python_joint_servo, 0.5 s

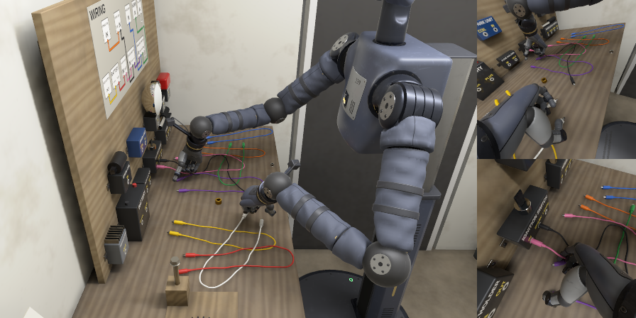R joints 41 18 -45 75 18 -87 139, 641 -161 35, 42 41 -81, -3 -89 -46, 47, tips 15 4 123, 15 90 124, 6 43 74, -10 40 66, -21 39 60. L joints 11 37 -43 120 46 -60 14, 359 50 48, -23 -25 -94, -74 67 1, 15, tips 17 -25 107, 17 -68 108, 6 -43 74, -10 -40 66, -21 -39 59. Torso joints 754. Base. Camera 466 983 781, -3 -86 -51, -100 3 1
right.servo_j([0.707, 0.312, -0.787, 1.312, 0.317, -1.522, 2.434])
right.gripper.move(0.047)
right.move_thumb(0.015, 0.004, 0.123)
right.move_index(0.015, 0.090, 0.124)
right.move_middle(0.006, 0.043, 0.074)
right.move_ring(-0.010, 0.040, 0.066)
right.move_little(-0.021, 0.039, 0.060)
left.servo_j([0.190, 0.651, -0.745, 2.102, 0.809, -1.048, 0.246])
left.gripper.move(0.015)
left.move_thumb(0.017, -0.025, 0.107)
left.move_index(0.017, -0.068, 0.108)
left.move_middle(0.006, -0.043, 0.074)
left.move_ring(-0.010, -0.040, 0.066)
left.move_little(-0.021, -0.039, 0.059)
torso.move(0.754)
base.move(0.000, 0.000, 0.000)

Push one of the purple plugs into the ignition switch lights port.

right.servo_j([0.668, 0.319, -0.716, 1.355, 0.400, -1.476, 2.428])
right.move_thumb(0.015, 0.005, 0.123)
right.move_index(0.015, 0.089, 0.124)
right.move_middle(0.006, 0.044, 0.074)
right.move_little(-0.021, 0.040, 0.059)
left.move_thumb(0.018, -0.025, 0.107)
left.move_index(0.017, -0.069, 0.108)
left.move_middle(0.006, -0.044, 0.073)
left.move_little(-0.021, -0.039, 0.060)
